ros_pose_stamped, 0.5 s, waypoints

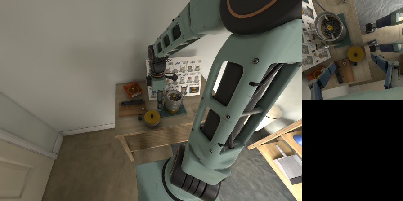R 406 20 194, 0 -1 -100, -100 -1 0, 125. Base. Head -10 50. Camera -4 122 692, 63 -11 -77, -17 -98 0
pose: {position: {x: 0.4065, y: 0.0200, z: 0.1936}, orientation: {x: 0.711, y: -0.704, z: 0.001, w: 0.004}}
gripper: {position: 0.1255}
base: {forward: 0.0000, left: 0.0000, turn_left: 0.000}
head: {pan: -0.174, tilt: 0.872}

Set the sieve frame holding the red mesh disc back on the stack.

pose: {position: {x: 0.3925, y: 0.0447, z: 0.0568}, orientation: {x: 0.711, y: -0.703, z: 0.000, w: 0.002}}
base: {forward: -0.0001, left: 0.0000, turn_left: 0.000}
